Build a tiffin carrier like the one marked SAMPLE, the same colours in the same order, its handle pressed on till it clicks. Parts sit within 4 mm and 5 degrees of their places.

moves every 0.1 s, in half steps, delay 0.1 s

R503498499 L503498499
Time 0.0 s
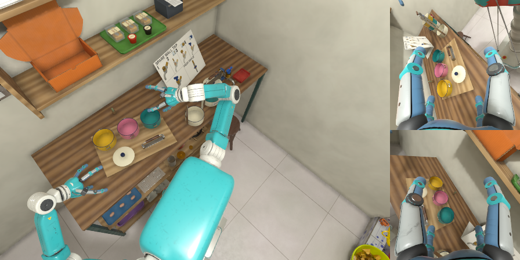C561 R460699399415549520529512595126t500427623i572500623m500572623r428500623e549718423 L396735316552561561570511429126t500573623i573500623m500427623r427500623e384747230

R503492499 L503492499
R503482499e500486500 L501480498e501482498
R503466499e500470500 L501466498e501466496
R503454499e503456499 L503454499e503454499
R501446498e506446496 L503446499e502448501
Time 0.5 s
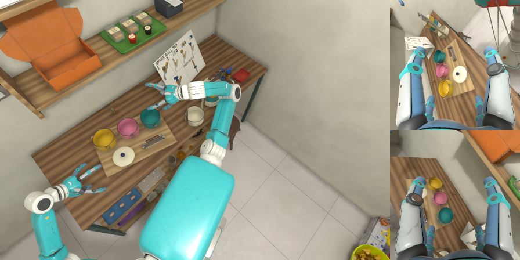C561 R461692399415549520530512595126t500427623i572500623m500572623r428500623e550712423 L396728316552561561570511429126t500573623i573500623m500427623r427500623e384741230

R501446498e506448496 L502446501e502448501
R501452498e503456499 L500454500e503456499
R502456501e503458499 L501456498e503458499
R502454501e503458499 L501454498e503456499
R503454499e503458499 L502456501e501456498
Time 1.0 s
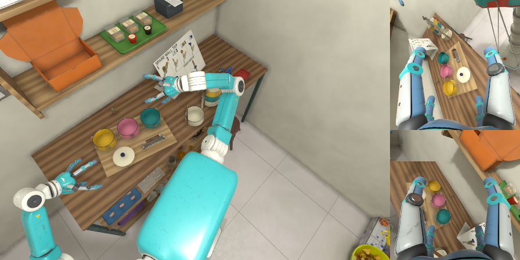C561 R460680399415549520530512595126t500427623i572500623m500572623r428500623e551698422 L396715316552561561570511429126t500573623i573500623m500427623r427500623e384727230

R501460498e500464500 L502462501e501462498
R500464500e500466500 L501464498e503466499
R500464500e499466502 L501462498e503464499
R501468498e496472505 L502466501e503464497
R503480499e494484504 L502480501e501478496
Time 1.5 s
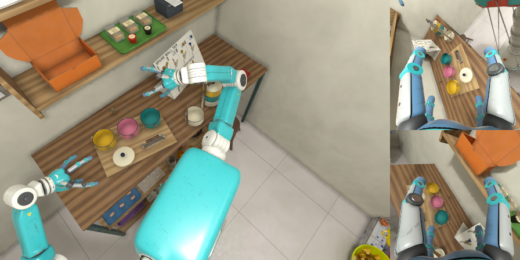C561 R460670399415549520529512595126t500427623i572500623m500572623r428500623e551688422 L396706316552561561570511429126t500573623i573500623m500427623r427500623e385717229

hold
hold
hold
hold
hold
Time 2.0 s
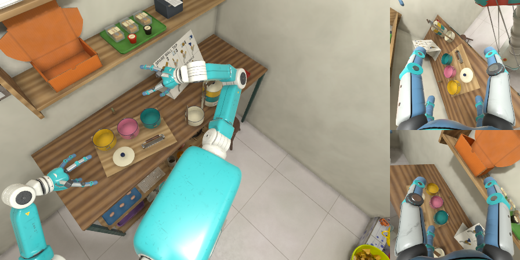C561 R460669399415549520530512595126t500427623i572500623m500572623r428500623e550688423 L396705316552561561570511429126t500573623i573500623m500427623r427500623e385716229

B497500497
B490500489
B480500476
B469500464
L509494497 B459500452
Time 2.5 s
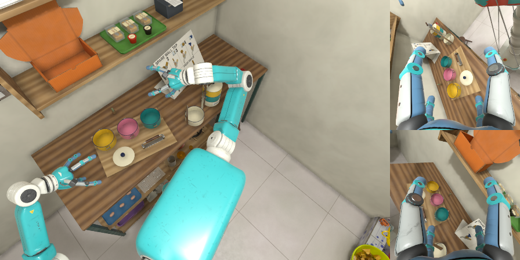C561 R473670397417550525535512593126t500427623i572500623m500572623r428500623e565688415 L405706317555560558566511426126t500573623i573500623m500427623r427500623e389716230

R507496496 B451500440
R504498499 B444500429
L502498500 B439500419
R504496499 B435500411
L502496498 B433499405
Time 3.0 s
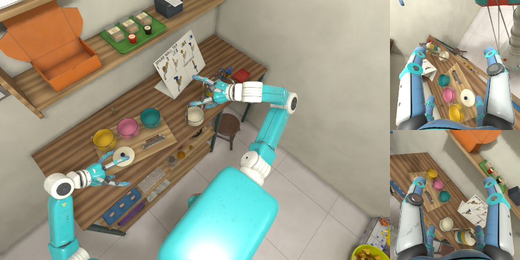C561 R521669382423549541552512584126t500427623i572500623m500572623r428500623e614689382 L438705317565561546550511414126t500573623i573500623m500427623r427500623e405716236

B433499402
B436498401
L500498500 B441498405
B447497410
B454497418
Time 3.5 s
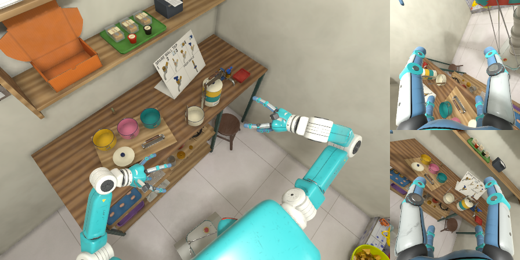C561 R571669355435549558571512570126t500427623i572500623m500572623r428500623e661689334 L476705313574561529528511405126t500573623i573500623m500427623r427500623e424716242

B463496428
B473495439
R495500505 L497500503 B484495451
L497500503 B496494466
B508494473
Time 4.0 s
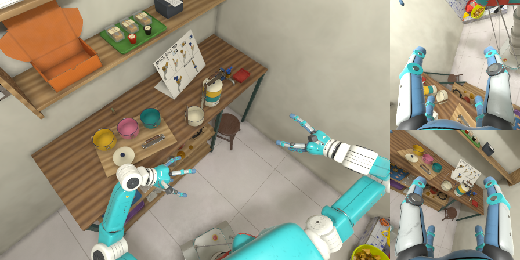C561 R595669340444549567580512559126t500427623i572500623m500572623r428500623e681688307 L494705312577561518514511402126t500573623i573500623m500427623r427500623e432716249

R495500504 B519494474
B530494474
B540494471
B548494462
R500498504 B555493453
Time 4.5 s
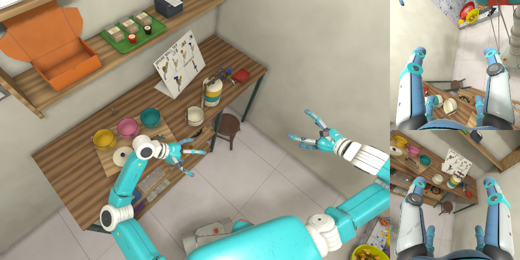C561 R608669349456549575589512544126t500427623i572500623m500572623r428500623e687688301 L504705338579561504497511401126t500573623i573500623m500427623r427500623e433716287

B560492446
B563491444
B564490444
B563489447
B560488452
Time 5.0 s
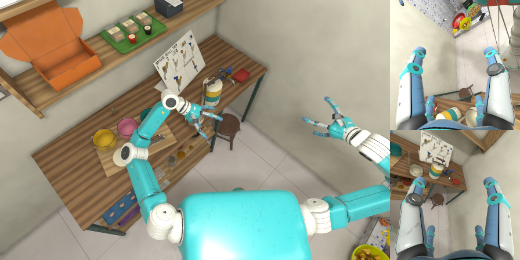C561 R629669362479549584598512518126t500427623i572500623m500572623r428500623e692688294 L526705381578561482470511405126t500573623i573500623m500427623r427500623e443716351

B555487459
B548486468
B538485480
B528484492
R498496493 L496494492 B517482505
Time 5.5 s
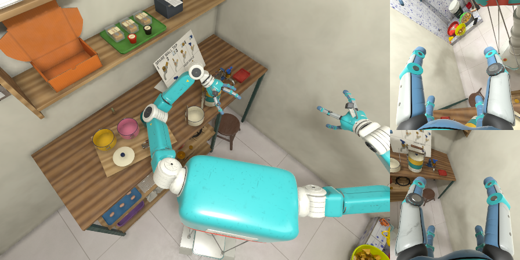C561 R644670370494550587599512500126t500427623i572500623m500572623r428500623e693688290 L546706407573561468453510412126t500573623i573500623m500427623r427500623e459716392

hold
hold
hold
hold
L503498500
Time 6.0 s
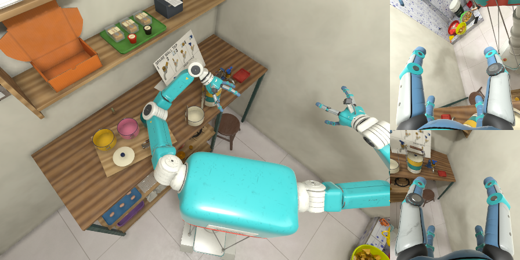C561 R643669374492549587599512502126t500427623i572500623m500572623r428500623e694688296 L544705408574561470455511411126t500573623i573500623m500427623r427500623e457716391

hold
hold
hold
hold
Lt500501500i501500500m500499500r499500500 B500500500
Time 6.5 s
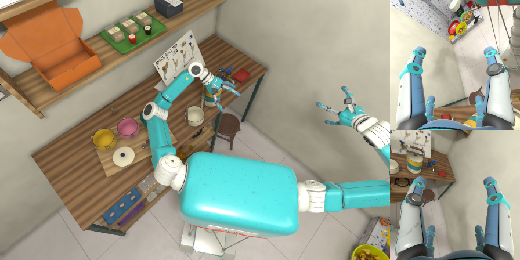C561 R643669374492549587599512502126t500427623i572500623m500572623r428500623e694688296 L544705408574561470456511411126t500573623i573500623m500427623r427500623e457716391

Lt500509496i509500496m500491496r491500496
Lt500520488i520500488m500480488r480500488
Lt500526481i527500480m500473480r473500480
Lt500522481i524500480m500476480r476500480
R500498497 L501498498t500513487
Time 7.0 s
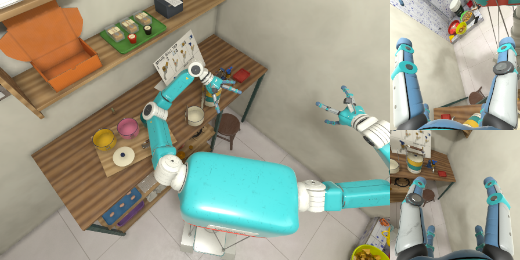C561 R642669374492549587599512503126t500427623i572500623m500572623r428500623e694688296 L543705408574561471456511411126t500599605i599500606m500401606r401500606e457716391

hold
hold
hold
E504500
E521500
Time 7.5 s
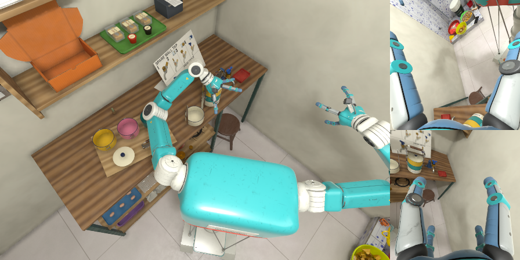C561 R642669374492549587599512503126t500427623i572500623m500572623r428500623e694688296 L543705408574561471456511411126t500604600i603500602m500397602r397500602e457716391

E550500
E583500
E613500
E635501
E648501
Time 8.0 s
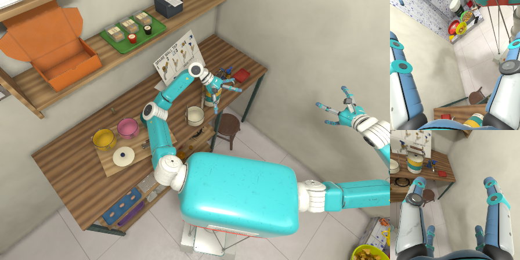C561 R642669374492549587599512503126t500427623i572500623m500572623r428500623e694688296 L544705408574561471456511411126t500604600i603500602m500397602r397500602e457716391

E651501
E642500
E623500
L498496498 E595500
E561500
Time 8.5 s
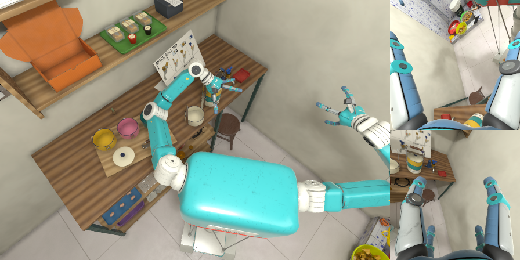C561 R643669374492549587599512502126t500427623i572500623m500572623r428500623e694688296 L544705408574561470456511411126t500604600i603500602m500397602r397500602e457716391

hold
hold
hold
hold
hold
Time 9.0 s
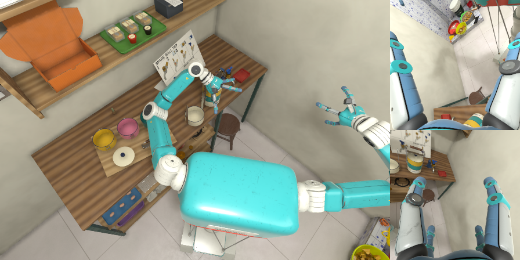C561 R643669374492549587599512502126t500427623i572500623m500572623r428500623e694688296 L544705408574561470456511411126t500605600i603500601m500397601r397500601e457716391

hold
L484508502502492505500t500499501i501500500m500499500r500500499
L465520508505482510500t500491507i492500507m500508507r508500507
R498496499 L449530510503474514500t500489509i487500510m500513510r510500508
L442534512504470517500i487500509m500513509r507500505
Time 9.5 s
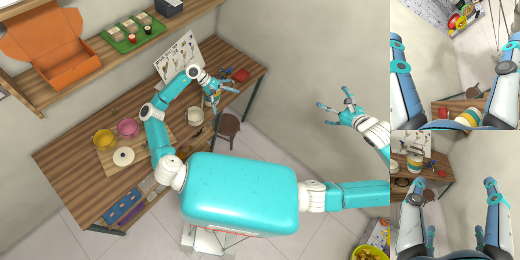C561 R643669374492549587599512502126t500427623i572500623m500572623r428500623e694688296 L537710410573566480466510407126t500592612i595500609m500406609r405500610e450717388

L441538514504468517500t500501497i488500508m500512508r502500500
L438538515503468514500t500501497i495500503m500505503r498500497
L437540514501466513500t500494503i495500503m500505503r488500489
L437540514501466513500t500494505i497500502r486500486
L437540514502466511500t500495504i498500502m500502502
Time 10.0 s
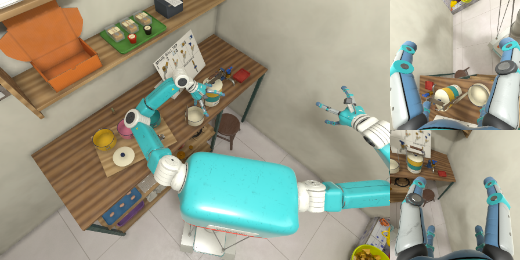C561 R642669374492549587599512502126t500427623i572500623m500572623r428500623e694688296 L520721414565576504495510401126t500588613i584500616m500417616r402500607e434718379

L436540516502466511500t500495504r493500492
L436542516502466511500t500495503i494500503m500506503r501500501
L436542516501466509500t500482507i473500509m500527509r516500513
L434544515501464509500t500499501i501500500m500499500r503500503
L433544517500464511500r504500502
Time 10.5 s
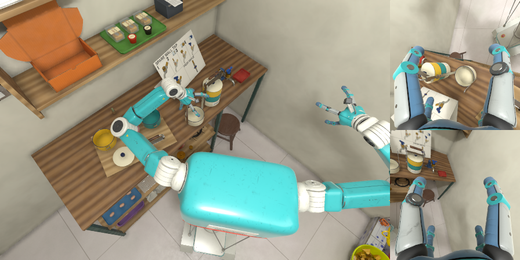C561 R643669374492549587599512502126t500427623i572500623m500572623r428500623e694688296 L502734420552582524526512404126t500575620i570500623m500430623r409500613e421718367

L435544518498466510500r498500497
L435544518496466509500r499500498
L433546517496464509500r497500496
L431546516496464509500i501500499m500499499r494500494
L431546516493466508500t500486505i480500507m500520507r500500499
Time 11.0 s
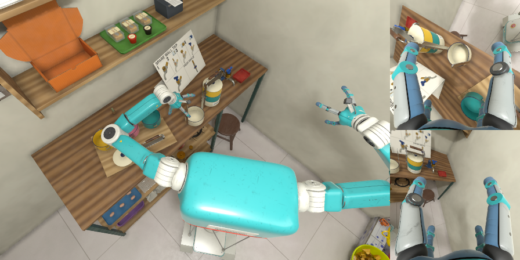C561 R643669374492549587599512502126t500427623i572500623m500572623r428500623e694688296 L484747425534587536555513418126t500583617i582500618m500418618r410500614e414717358

L431548518490466509500t500499500i500500499m500500499r488500489
L433548519488468508500t500503498i504500498r497500496
L433548519484468507500r499500498
L433546519483468506500m500495498r503500501
L433548517481470505500r499500498
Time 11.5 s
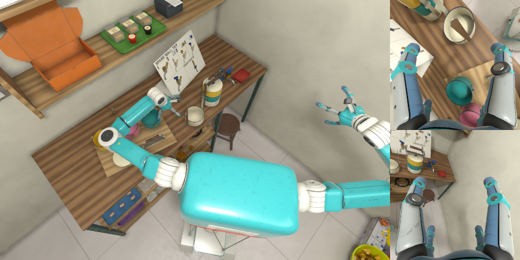C561 R643669374492549587599512502126t500427623i572500623m500572623r428500623e694688296 L465760430517593533577508437126t500582617i582500618m500418617r410500614e412718355

L435546518479470505500r497500496
L435546518479472505500
L437546518479472505500
L437548518478472507500r494500494
L439550519476472506500t500487506i479500508m500522508r501500500
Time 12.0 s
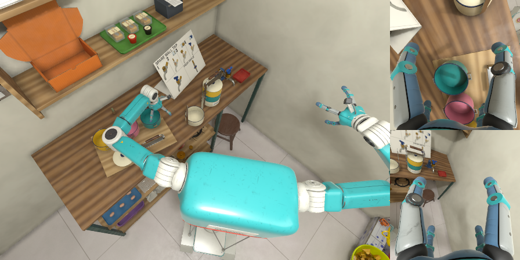C561 R643669374492549587599512502126t500427623i572500623m500572623r428500623e694688296 L447774435506599516591501459126t500583617i582500618m500417617r410500614e416722360

L442550518478474507500t500470509i454500509m500547509r522500512
L449548515481478505500t500456507i434500500m500566500r545500516
L460542510485484505500t500514494i520500492m500480492r500500498
L476528506492490503500m500458491r487500491
L493514502497496503500
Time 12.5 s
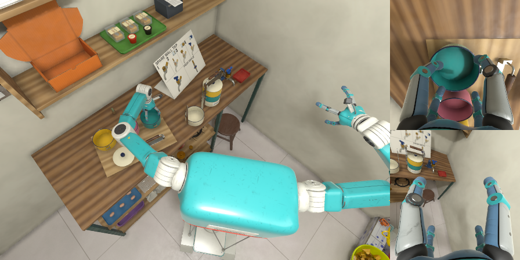C561 R643669374492549587599512502126t500427623i572500623m500572623r428500623e694688296 L435787438501600500597500476124t500573622i564500625m500435625r427500623e423726367

L498506499
Lm500494497
hold
hold
hold
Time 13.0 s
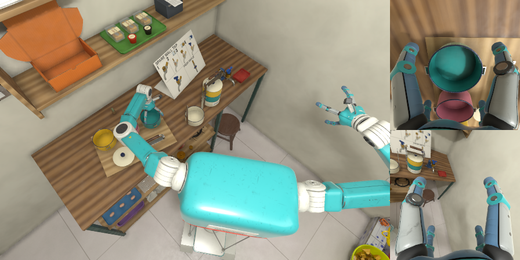C561 R643669374492549587599512502126t500427623i572500623m500572623r428500623e694688296 L435788438500600500597500476126t500583617i582500617m500417618r418500617e424726368

hold
L499496497
L499494497
hold
hold
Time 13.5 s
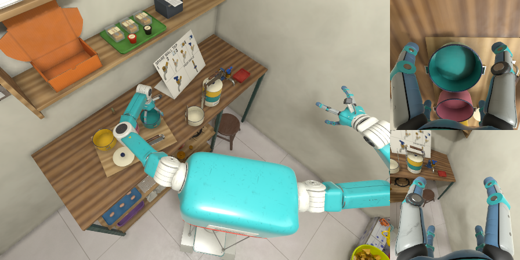C561 R643669374492549587599512502126t500427623i572500623m500572623r428500623e694688296 L435787438500600500597500476126t500583617i583500617m500417618r418500617e424726367

hold
L498514495
L496530494
L496538494
L498536495501500498500e507524498
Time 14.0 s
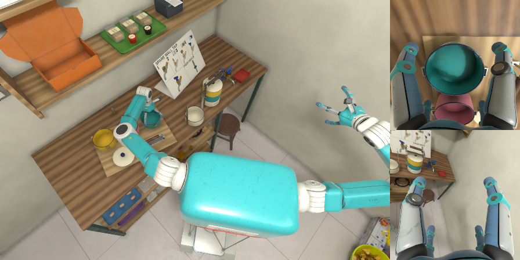C561 R643669374492549587599512502126t500427623i572500623m500572623r428500623e694688296 L434793437500600500597500476126t500583617i583500617m500417618r418500617e424728367

L497534497e508524497
L499530497
L501516498
hold
hold
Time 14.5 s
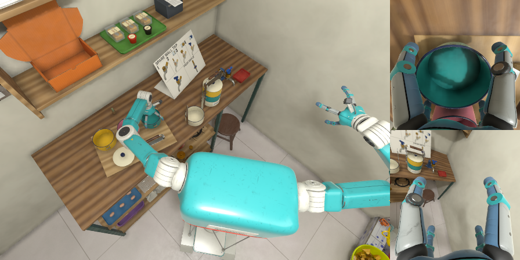C561 R643669374492549587599512502126t500427623i572500623m500572623r428500623e694688296 L434799437501600500597499476126t500583617i583500617m500417618r418500617e425732366

Lt500495503i497500502m500506503r502500502
L498498499t500488506i489500506m500513505r510500506
Lt500488506i489500506m500513505r511500506
Lt500491503i489500504m500509503r512500504
Lt500495501i490500502m500504502r511500502
Lt500499500i498500501m500503501r510500501
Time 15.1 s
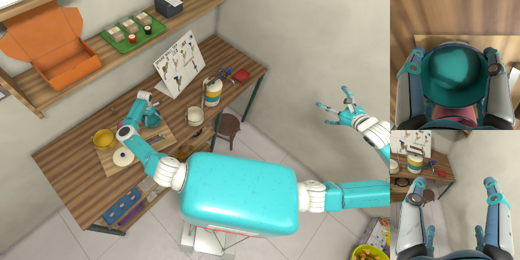C561 R643669374492549587599512502126t500427623i572500623m500572623r428500623e694688296 L434799437501600500597500476126t500570623i572500622m500429622r430500623e426732366

Lt500498501i484500504m500520504r515500504
Lt500486504i466500506m500537504r530500506
Lt500476505i453500503m500547501r543500503
Lt500476504
Lr543500502
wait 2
L503474499500502500500
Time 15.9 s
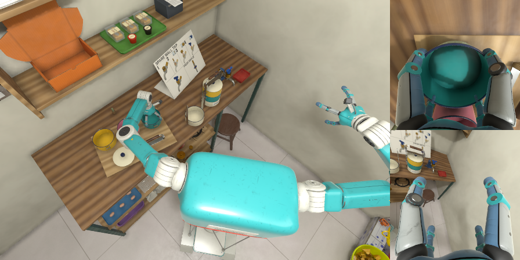C561 R643669374492549587599512502126t500427623i572500623m500572623r428500623e694688296 L434799437501600500597499476124t500569623i569500623m500432623r432500624e426732367

L506446500500506500500
L519420507502516501500
L532410510500528500500
L540410513500534500500
L544416515500536500500
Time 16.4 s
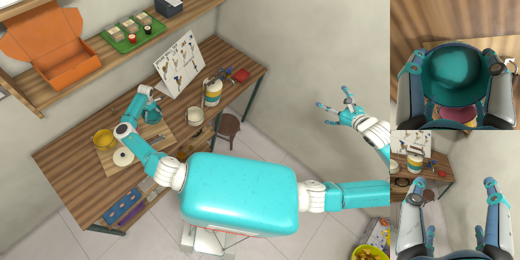C561 R643669374492549587599512502126t500427623i572500623m500572623r428500623e694688296 L439783439500600500592500461124t500569623i569500623m500432623r432500624e424724369

L546420514500536500500
L548422514500536500500i455501502r543501502
L552422516500536500500i455501502m501545501r543501502
L556422515500536500500t500476504i455502502m501545501r543502502
L559422514500536500500i455502502m501545501r543502502
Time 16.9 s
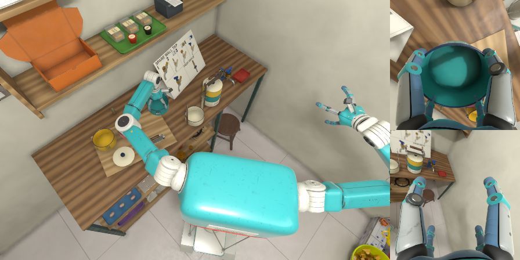C561 R643669374492549587599512502126t500427623i572500623m500572623r428500623e694688296 L452762443500600500574500432124t500569623i569500623m500432623r432500624e430715376

L563422514500536500500i455502502m501545501r543502502
L572424513502536501500i455502502m501545501r543502502
L580428510502536501500i455502502m501545501r543502502e540452530
L586440505500536500500i455502502m501545501r543502502e542448529
L589450502500536500500i455502502m501545501r543502502e546458526
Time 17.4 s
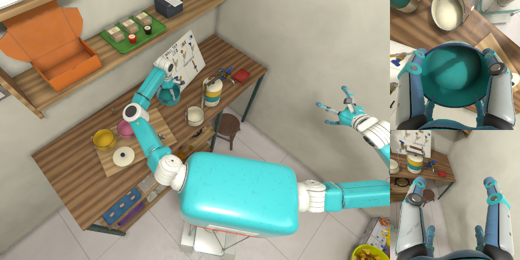C561 R643669374492549587599512502126t500427623i572500623m500572623r428500623e694688296 L471743447500600500547500412124t500569623i569500623m500432623r432500624e440704385

L593464498500536500500i455502502m501545501r543502502e547470527
L595474494501536498500i455503502m501545501r543503502e550480521
L596486490501536498500i455503502m501545501r543503502
L594498489500534500500i455503502m501545501r543503502
L579512490502528501500i455503502m501545501r543503502
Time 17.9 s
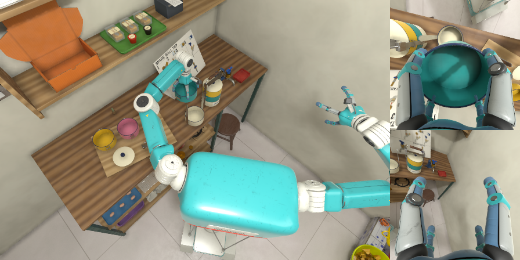C561 R643669374492549587599512502126t500427623i572500623m500572623r428500623e694688296 L497737446501600500514500401124t500569623i569500623m500432623r432500624e455699391

L559520493502522501500i455503502m501545501r543503502
L530514494500512500500i455503502m501545501r542503502
Li455503502m501545501r542503502
Li455503502m501545501r542503502
Li455503502m501545501r542503502
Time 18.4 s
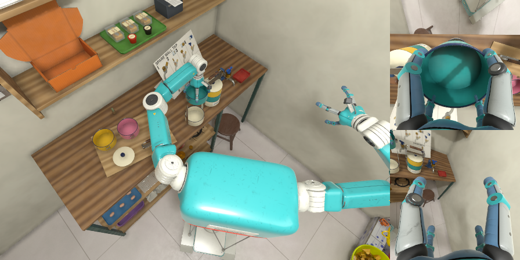C561 R643669374492549587599512502126t500427623i572500623m500572623r428500623e694688296 L507740445500600500501500400124t500569623i569500623m500432623r432500624e459701393

L498498499i455504502m502545501r542504502
L494506500i455504502m502545501r542504502
L490518503498500499500i455504502m502545501r542504502
L490528503i455504502m502545501r542504502
L496536500i455504502m502545501r542504502
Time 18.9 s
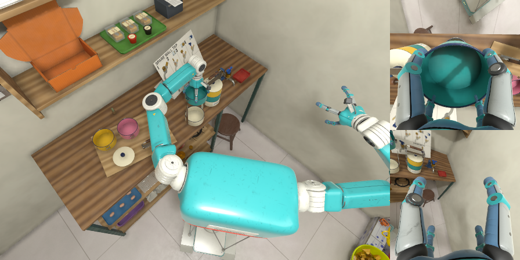C561 R643669374492549587599512502126t500427623i572500623m500572623r428500623e694688296 L506744446501600499501499400124t500569623i569500623m500432623r432500624e459703393

L498540499i455504502m502545501r542504502
L501542498i455504502m502545501r542504502
L501536498i455504502m502544501r542504502
L499532497i455504502m502544501r542504502
L499534497i455504502m502544501r542505502
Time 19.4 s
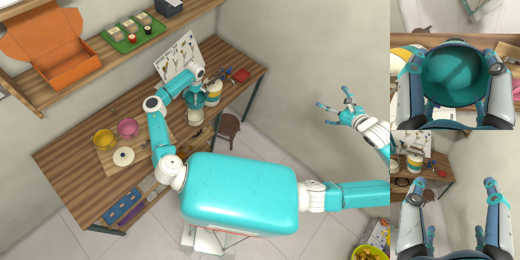C561 R643669374492549587599512502126t500427623i572500623m500572623r428500623e694688296 L506755446501600499501499400124t500569623i569500623m500432623r432500624e458709392

L501540498t500475504i455505502m502544501r542505502
L498558499i455505502m502544501r542505502
L500574500i455505502m502544501r542505502
L498582499i455505502m502544501r542505502
L498580499i455505502m502544501r542505502
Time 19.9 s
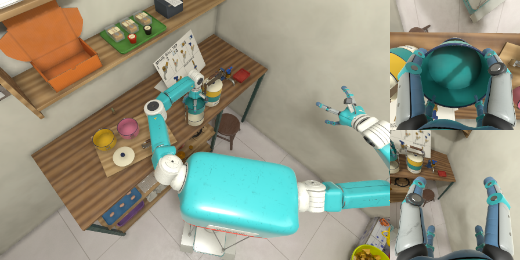C561 R643669374492549587599512502126t500427623i572500623m500572623r428500623e694688296 L506772446501600499501499400124t500569623i569500623m500432623r432500624e459717391

L500566500i455505502m502544501r542505502
L501552498i455505502m502544501r542505502
L501536498i455505502m502544501r542505502
L499522497i455505502m502544501r542505502
L499508497i455505502m502543501r542505502
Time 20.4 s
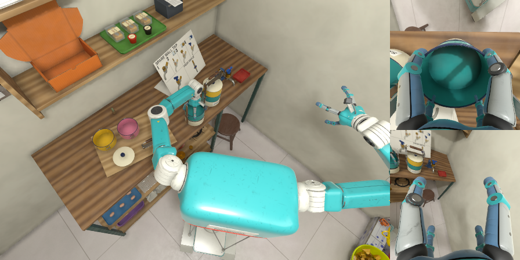C561 R643669374492549587599512502126t500427623i572500623m500572623r428500623e694688296 L506788446501600499501499400124t500569623i569500623m500432623r432500624e461724390

Li455505502m502543501r542505502
Lt501474504i454505502m502543501r541505502
Li454505502m502543501r541505502
L501500498t500481504i466503504m502533503r531503504
Lt500494502i489501503m501511503r510501503
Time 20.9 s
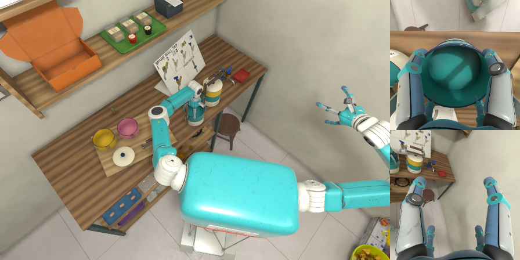C561 R643669374492549587599512502126t500427623i572500623m500572623r428500623e694688296 L506788446501600499501499400124t500569623i569500623m500432623r432500624e461724390

Lt500501500i501500500m500499500r499500500
Lt500502500i502500500m500498500r498500500
Lt500503500i502500500m500498500r498500500
Lt500503499i503500499m500497500r497500499
Lt500505497i505500498m500494498r495500498
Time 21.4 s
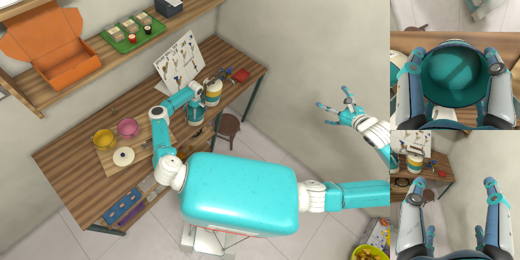C561 R643669374492549587599512502126t500427623i572500623m500572623r428500623e694688296 L506789446501600499501499400126t500574623i573500622m500428622r428500623e461724390

L498496499i504500498r494500497
Lt500502499i502500499m500497499r496500499
Lr499500499
hold
hold
